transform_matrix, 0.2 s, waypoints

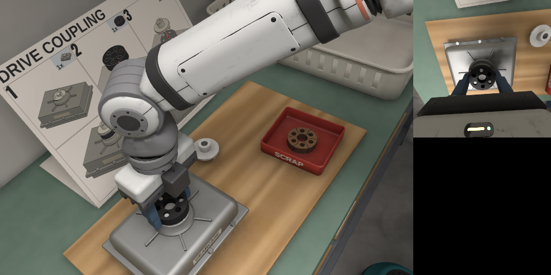R 532 327 945, 0 0 -100, 1 -100 0, 57. Camera 253 501 1442, 48 -47 -74, -77 -63 -9
matrix: 1.000 0.011 0.000 0.532 0.011 -1.000 -0.001 0.327 0.000 0.001 -1.000 0.945; gripper: 0.057

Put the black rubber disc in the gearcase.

matrix: 1.000 0.011 -0.002 0.533 0.011 -1.000 -0.001 0.327 -0.002 0.001 -1.000 0.952; gripper: 0.070
